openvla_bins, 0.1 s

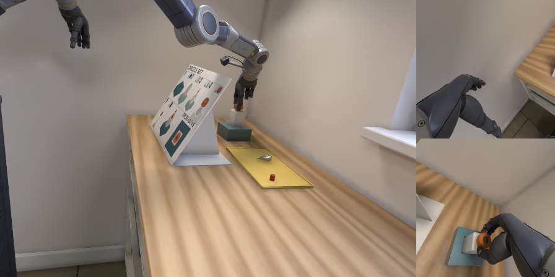R 121 -130 1159, -12 95 30, -3 -31 95, 29, tips 16 25 124, 23 69 125, 6 69 125, -10 40 60, -21 40 55. L -466 -340 1062, -11 95 30, -1 30 -95, 96, tips 15 12 123, 21 -106 124, 4 -106 125, -13 -107 122, -28 -104 102. Base. Camera 1184, 12 -95 -30

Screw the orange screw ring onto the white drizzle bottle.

127 128 128 125 149 135 38 128 128 128 128 128 128 128 128 128 128 128 128 128 128 127 128 128 128 128 128 128 255 128 128 128 128 128 128 128 128 128 128 128 128 128 128 128 128 128 128
